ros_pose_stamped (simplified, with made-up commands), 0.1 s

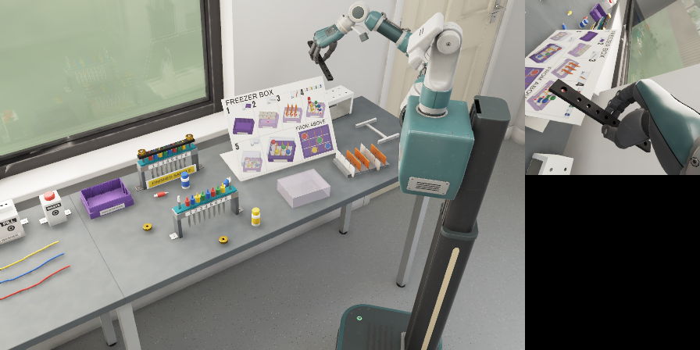R 414 -556 332, 22 -25 -94, 83 56 5, 15, tips 15 31 124, 23 61 125, 7 60 125, -10 42 56, -22 41 51. Base. Camera 220 1261 1163, 18 -78 -61, -97 -23 1
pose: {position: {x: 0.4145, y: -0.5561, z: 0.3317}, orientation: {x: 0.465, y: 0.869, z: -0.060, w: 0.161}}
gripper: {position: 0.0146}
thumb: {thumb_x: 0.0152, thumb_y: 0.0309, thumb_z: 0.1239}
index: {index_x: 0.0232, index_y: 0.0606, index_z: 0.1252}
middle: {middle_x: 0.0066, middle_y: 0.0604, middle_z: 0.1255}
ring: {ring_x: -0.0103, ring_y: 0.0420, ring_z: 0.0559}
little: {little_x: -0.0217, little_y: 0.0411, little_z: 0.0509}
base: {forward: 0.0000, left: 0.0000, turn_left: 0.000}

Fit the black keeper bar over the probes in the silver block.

pose: {position: {x: 0.4612, y: -0.5306, z: 0.3559}, orientation: {x: 0.491, y: 0.853, z: -0.039, w: 0.170}}
gripper: {position: 0.0000}
thumb: {thumb_x: 0.0169, thumb_y: 0.0509, thumb_z: 0.1165}
index: {index_x: 0.0216, index_y: 0.0495, index_z: 0.1213}
middle: {middle_x: 0.0058, middle_y: 0.0496, middle_z: 0.1209}
ring: {ring_x: -0.0105, ring_y: 0.0423, ring_z: 0.0558}
little: {little_x: -0.0213, little_y: 0.0411, little_z: 0.0508}
